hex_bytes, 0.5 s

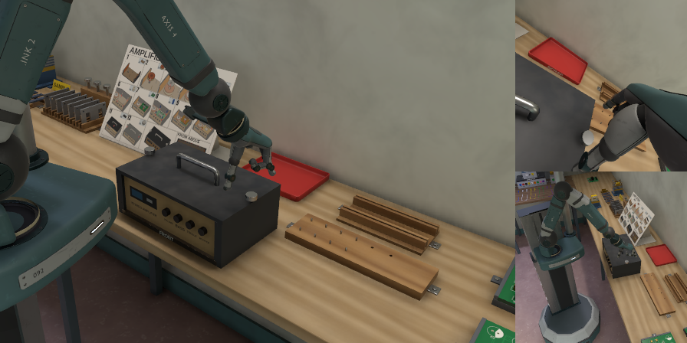R 13 544 973, 0 100 0, 80 0 60, 70, tips 15 -11 123, 15 105 124, 6 43 75. Base. Camera 722, 2 48 88, 100 -5 0

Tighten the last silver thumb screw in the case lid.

80080080080080080099C8048F9807801725802800800800800800800
